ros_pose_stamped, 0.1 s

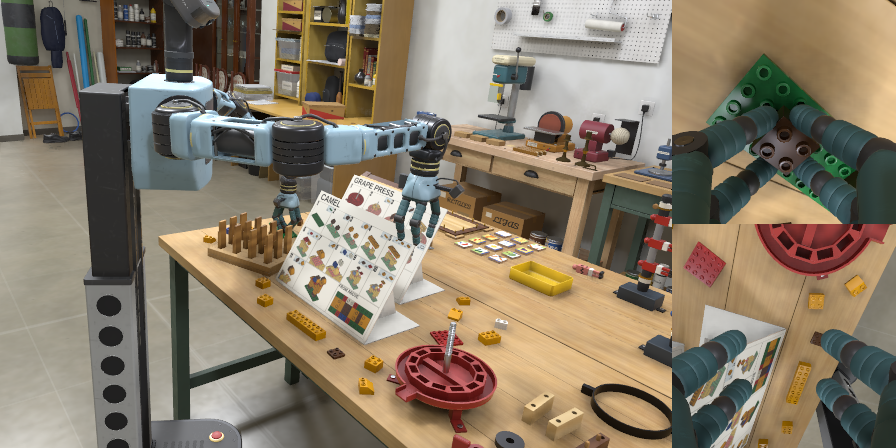R 573 -279 1100, 0 1 -100, -70 -72 0, 46, tips 19 -31 131, 19 31 131, -19 30 131, -19 -30 131. L 368 561 806, -1 -1 -100, -83 56 0, 6, tips 20 11 130, 19 -11 130, -19 -12 130, -19 14 130. Base. Camera 189 -1369 1501, 18 93 -33, 98 -16 7
right_pose: {position: {x: 0.5725, y: -0.2788, z: 1.0998}, orientation: {x: -0.926, y: 0.377, z: 0.003, w: 0.001}}
right_gripper: {position: 0.0457}
right_thumb: {thumb_x: 0.0186, thumb_y: -0.0310, thumb_z: 0.1313}
right_index: {index_x: 0.0186, index_y: 0.0309, index_z: 0.1309}
right_middle: {middle_x: -0.0186, middle_y: 0.0302, middle_z: 0.1309}
right_ring: {ring_x: -0.0186, ring_y: -0.0302, ring_z: 0.1309}
left_pose: {position: {x: 0.3682, y: 0.5615, z: 0.8062}, orientation: {x: 0.467, y: -0.884, z: 0.004, w: 0.008}}
left_gripper: {position: 0.0063}
left_thumb: {thumb_x: 0.0196, thumb_y: 0.0111, thumb_z: 0.1303}
left_index: {index_x: 0.0186, index_y: -0.0114, index_z: 0.1302}
left_middle: {middle_x: -0.0186, middle_y: -0.0117, middle_z: 0.1303}
left_ring: {ring_x: -0.0186, ring_y: 0.0137, ring_z: 0.1304}
base: {forward: 0.0000, left: 0.0000, turn_left: 0.000}

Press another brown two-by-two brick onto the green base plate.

right_pose: {position: {x: 0.5728, y: -0.2783, z: 1.1003}, orientation: {x: -0.926, y: 0.377, z: 0.003, w: 0.001}}
right_gripper: {position: 0.0458}
right_thumb: {thumb_x: 0.0186, thumb_y: -0.0311, thumb_z: 0.1313}
right_index: {index_x: 0.0186, index_y: 0.0311, index_z: 0.1306}
right_middle: {middle_x: -0.0186, middle_y: 0.0303, middle_z: 0.1309}
right_ring: {ring_x: -0.0186, ring_y: -0.0303, ring_z: 0.1309}
left_pose: {position: {x: 0.3680, y: 0.5614, z: 0.8061}, orientation: {x: 0.468, y: -0.884, z: 0.004, w: 0.009}}
left_gripper: {position: 0.0139}
left_thumb: {thumb_x: 0.0196, thumb_y: 0.0161, thumb_z: 0.1303}
left_index: {index_x: 0.0186, index_y: -0.0164, index_z: 0.1302}
left_middle: {middle_x: -0.0186, middle_y: -0.0167, middle_z: 0.1303}
left_ring: {ring_x: -0.0186, ring_y: 0.0187, ring_z: 0.1304}
